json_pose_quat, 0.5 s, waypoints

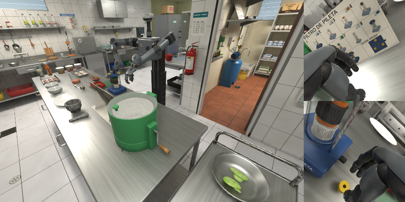R 523 -156 64, -1 0 -100, 100 9 -1, 40, tips 17 19 123, 26 75 125, 6 75 124, -13 40 66. L 574 252 195, 0 -1 -100, -99 -17 0, 40, tips 17 -19 123, 26 -75 125, 6 -75 124, -13 -40 66. Base. Camera 1233 1224 656, -60 -61 -51, -70 71 -3
{"right": {"position": [0.523, -0.156, 0.064], "rotation": [0.005, -0.673, -0.740, 0.003], "gripper": 0.040, "thumb": [0.017, 0.019, 0.123], "index": [0.026, 0.075, 0.125], "middle": [0.006, 0.075, 0.124], "ring": [-0.013, 0.040, 0.066]}, "left": {"position": [0.574, 0.252, 0.195], "rotation": [0.004, 0.765, -0.644, 0.001], "gripper": 0.040, "thumb": [0.017, -0.019, 0.123], "index": [0.026, -0.075, 0.125], "middle": [0.006, -0.075, 0.124], "ring": [-0.013, -0.040, 0.066]}, "base": [0.000, 0.000, 0.000]}

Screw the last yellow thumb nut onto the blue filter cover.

{"right": {"position": [0.524, -0.156, 0.021], "rotation": [0.005, -0.673, -0.739, 0.002], "thumb": [0.017, 0.018, 0.123]}, "left": {"position": [0.575, 0.252, 0.195], "rotation": [0.003, 0.766, -0.643, 0.001], "gripper": 0.041, "thumb": [0.018, -0.020, 0.123], "index": [0.026, -0.075, 0.124], "middle": [0.006, -0.076, 0.124]}}
